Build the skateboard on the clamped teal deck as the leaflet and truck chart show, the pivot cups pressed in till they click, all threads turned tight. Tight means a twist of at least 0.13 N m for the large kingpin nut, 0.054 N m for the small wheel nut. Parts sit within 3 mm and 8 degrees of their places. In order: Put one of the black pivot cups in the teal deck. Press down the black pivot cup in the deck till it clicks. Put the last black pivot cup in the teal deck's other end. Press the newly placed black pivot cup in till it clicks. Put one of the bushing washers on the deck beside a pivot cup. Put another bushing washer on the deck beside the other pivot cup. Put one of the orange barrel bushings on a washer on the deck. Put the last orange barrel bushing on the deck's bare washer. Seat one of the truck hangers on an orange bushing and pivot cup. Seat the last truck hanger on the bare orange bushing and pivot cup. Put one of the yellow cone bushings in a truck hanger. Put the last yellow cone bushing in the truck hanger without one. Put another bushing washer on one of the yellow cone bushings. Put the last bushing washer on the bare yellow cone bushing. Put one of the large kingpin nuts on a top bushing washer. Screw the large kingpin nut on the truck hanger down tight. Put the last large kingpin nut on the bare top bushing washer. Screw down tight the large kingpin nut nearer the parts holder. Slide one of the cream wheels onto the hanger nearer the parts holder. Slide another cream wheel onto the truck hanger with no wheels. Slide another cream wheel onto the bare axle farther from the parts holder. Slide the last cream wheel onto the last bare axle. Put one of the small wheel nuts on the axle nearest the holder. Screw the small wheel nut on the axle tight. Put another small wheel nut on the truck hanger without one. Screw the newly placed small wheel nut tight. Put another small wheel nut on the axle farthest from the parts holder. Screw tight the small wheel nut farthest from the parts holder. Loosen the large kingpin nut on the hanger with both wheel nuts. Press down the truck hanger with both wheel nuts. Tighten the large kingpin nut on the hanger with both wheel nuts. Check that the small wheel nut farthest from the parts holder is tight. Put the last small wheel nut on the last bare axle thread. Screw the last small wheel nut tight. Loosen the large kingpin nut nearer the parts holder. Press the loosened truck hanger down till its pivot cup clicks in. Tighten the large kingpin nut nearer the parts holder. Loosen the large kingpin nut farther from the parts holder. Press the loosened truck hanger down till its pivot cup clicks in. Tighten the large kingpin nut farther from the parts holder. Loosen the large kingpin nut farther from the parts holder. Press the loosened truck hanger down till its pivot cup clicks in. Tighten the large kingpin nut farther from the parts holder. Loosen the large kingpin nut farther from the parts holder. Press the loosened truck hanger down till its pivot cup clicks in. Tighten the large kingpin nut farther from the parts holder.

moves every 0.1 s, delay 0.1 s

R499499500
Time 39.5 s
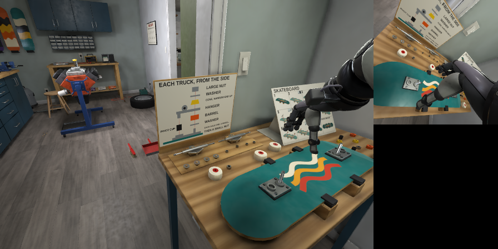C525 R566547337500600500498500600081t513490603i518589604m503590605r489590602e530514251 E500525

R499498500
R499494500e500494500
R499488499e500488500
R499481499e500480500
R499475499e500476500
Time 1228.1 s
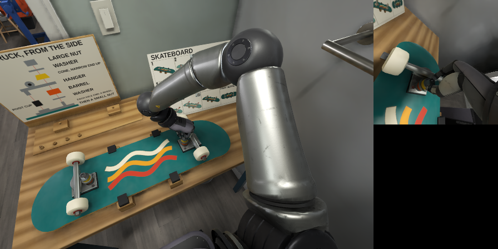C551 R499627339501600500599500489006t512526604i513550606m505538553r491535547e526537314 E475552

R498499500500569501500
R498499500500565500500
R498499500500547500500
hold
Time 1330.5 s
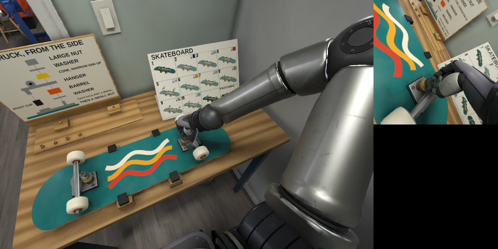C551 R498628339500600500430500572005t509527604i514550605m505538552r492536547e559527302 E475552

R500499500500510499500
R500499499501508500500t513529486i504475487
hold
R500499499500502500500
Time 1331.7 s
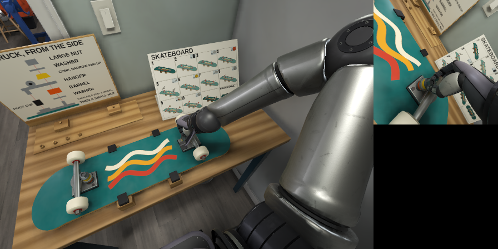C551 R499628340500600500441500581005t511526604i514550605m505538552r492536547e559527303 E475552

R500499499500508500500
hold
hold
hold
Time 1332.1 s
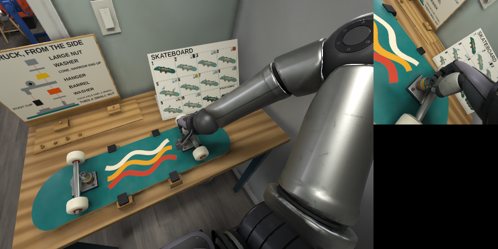C551 R499628340500600500449500586005t514526604i514550605m505538552r492536547e558527303 E475552

hold
hold
R498499498
hold
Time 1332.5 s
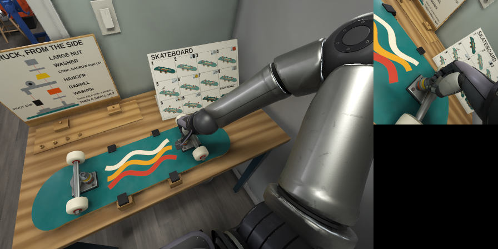C551 R499628340500600500449500586005t514526604i514550605m505538552r492536547e558527303 E475552

hold
hold
R498499498500504500500
R498499498500508500500
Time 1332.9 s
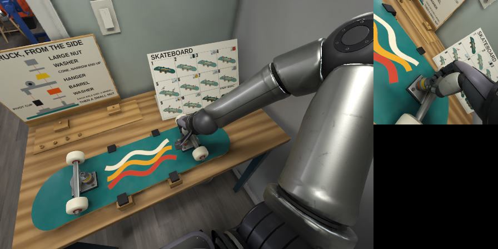C551 R498628339500600500449500586005t514526604i514550605m505538552r492536547e557527303 E475552

R499499498500510500500
R499499498500511500500
hold
hold
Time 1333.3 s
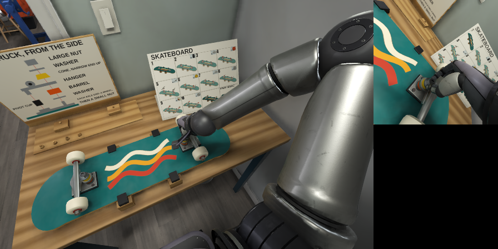C551 R499628339500600500457500590005t514526604i514550605m505538552r492536547e556527303 E475552

hold
hold
R498499498500504500500
R498499498500508500500
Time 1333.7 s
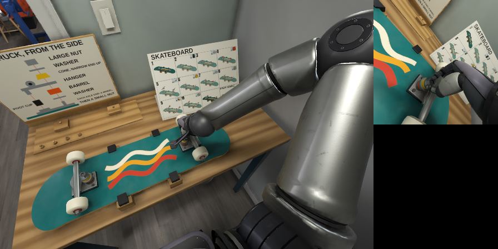C551 R499628339500600500460500592005t513526604i514550605m505538552r492536547e556527304 E475552

R498499498500510500500e495501503
R498499498500511500500
hold
hold
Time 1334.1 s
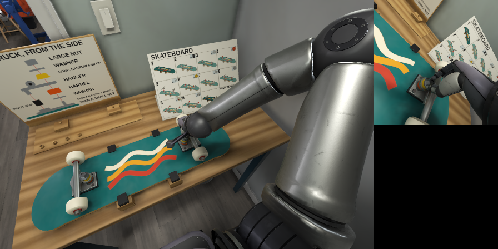C551 R498628339500600500468500595005t513526604i514550605m505538552r492536547e554527304 E475552

hold
hold
R499499498500505500500
R499499498500508500500
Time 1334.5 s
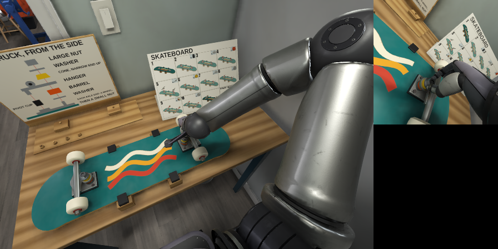C551 R498628339500600500471500596005t513526604i514550605m505538552r492536547e554527304 E475552

R499499498500511499500
R499499498500511499500
hold
R499499499
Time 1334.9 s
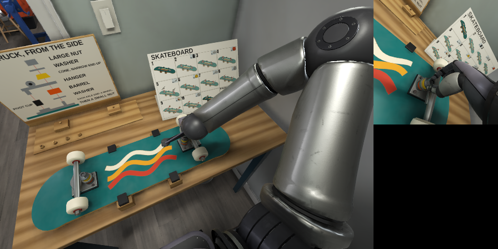C551 R499628339501600500480501598005t512527604i514550605m505538552r492536547e551527305 E475552

hold
hold
R499499499500505500500
R499499499500508500500
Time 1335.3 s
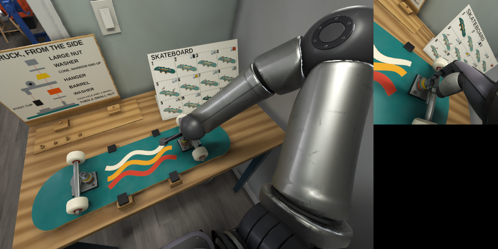C551 R499628339501600500483501599005t511527604i514550605m505538552r492536547e551527305 E475552

R499499499500511500500
R499499499501511500500e495502503
Rt516530484
hold
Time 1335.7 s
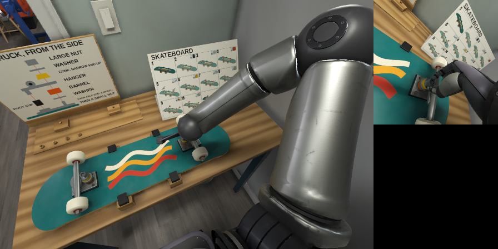C551 R498628339500600500492500600005t510527604i514550605m505538552r492536547e549527306 E475552

R500499499500502500500
hold
hold
hold
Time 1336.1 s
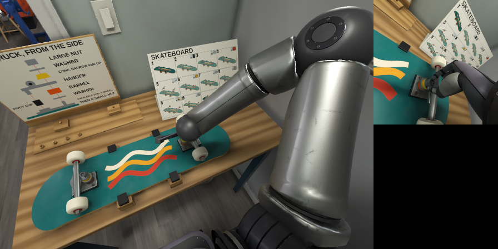C551 R499628339500600500495500600005t510527604i515550605m505538552r492536547e549527306 E475552

hold
hold
R500499499
hold
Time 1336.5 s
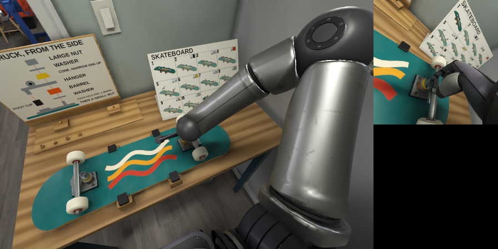C551 R499628339500600500495500600005t510527604i515550605m505538552r492536547e549527306 E475552

hold
R500499499500503500500
R500499499500505500500
R500499499500507500500
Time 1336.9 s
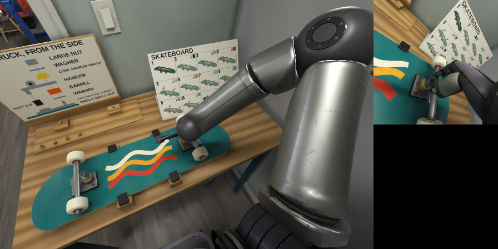C551 R499628339500600500495500600005t510527604i515550605m505538552r492536547e549527306 E475552

R500499499500507500500
hold
hold
hold
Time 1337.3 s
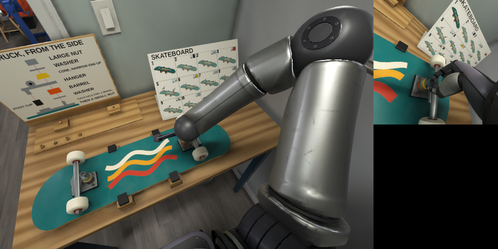C551 R499628339500600500501500600005t510527604i515550605m505538552r492536547e548527306 E475552

R500499499500504499500
R500499499500505499500
R500499499500507500500
R500499499500507500500
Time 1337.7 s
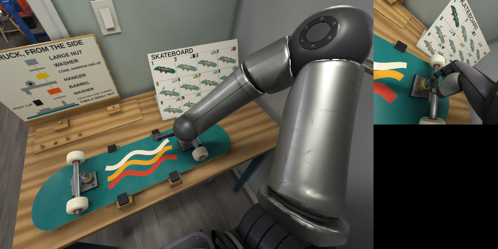C551 R499628339500600500504500600005t510527604i515550605m505538552r492536547e547527306 E475552

hold
hold
hold
hold
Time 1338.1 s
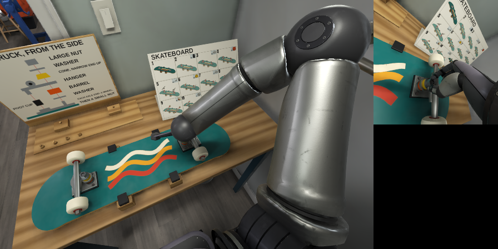C551 R499628339500600500509500600005t509527604i515550605m505538552r492536547e546527307 E475552

R500499499500503500500
R500499499500505500500
R500499499500507500500
R500499499500507500500
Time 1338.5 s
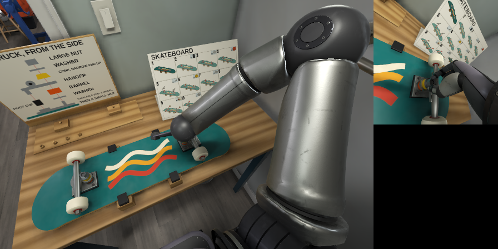C551 R499628339500600500511500599005t509527604i515550605m505538552r492536547e545527307 E475552

hold
hold
hold
hold
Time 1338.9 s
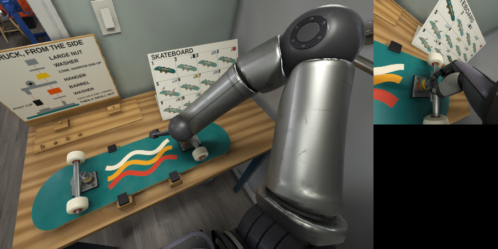C551 R499628339500600500515500599005t509527604i515550605m505538552r492536547e544527307 E475552

hold
R500499499500504500500
R500499499500506500500
R500499499500507500500
